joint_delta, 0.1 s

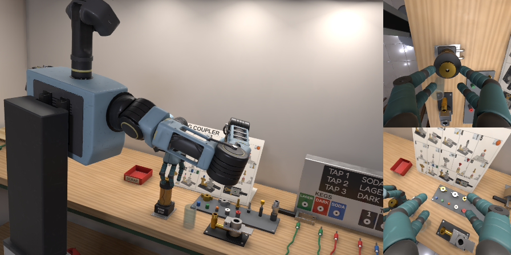R joints 31 75 -36 112 -95 52 -103, 522 -274 1135, 49 42 -76, 65 -76 0, 72, tips 19 -44 131, 19 44 131, -19 44 131, -19 -44 131. L joints 75 -6 -97 72 77 -80 -88, 413 -111 1015, 0 0 -100, 98 21 0, 41, tips 19 29 131, 19 -28 131, -19 -28 131, -19 28 131. Torso joints 881. Base. Camera -719 -968 1730, 78 54 -33, 60 -79 11

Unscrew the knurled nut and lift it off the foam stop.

R500500500500500500500501t500500499i500500500m500500500r500500500 L517509478534517513137499t500500500i500500500m500501499r500499499 B500500500
